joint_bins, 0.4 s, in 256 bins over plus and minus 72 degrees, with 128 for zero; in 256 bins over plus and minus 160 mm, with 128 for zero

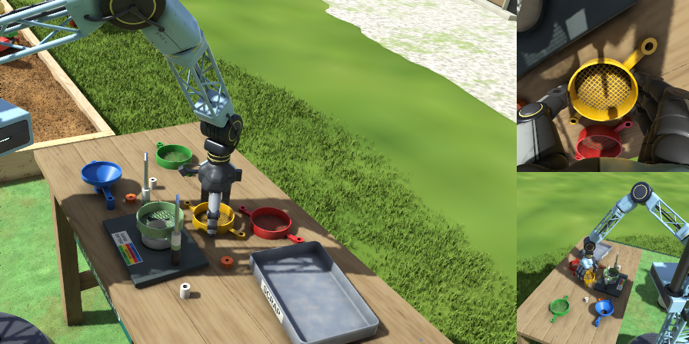R joints -38 62 26 96 -45 34 -33, 441 575 785, 0 -1 -100, -55 83 -1, 108, tips 0 -67 176, 30 59 178, 0 65 178, -30 58 178. Torso joints 584. Base. Camera 1096 -392 1652, -41 75 -52, 83 54 12

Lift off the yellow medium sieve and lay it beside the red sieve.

128 128 128 128 128 128 128 229 128 94 129 128 179 117 128 157 129 128 180 117 128 128 128 128
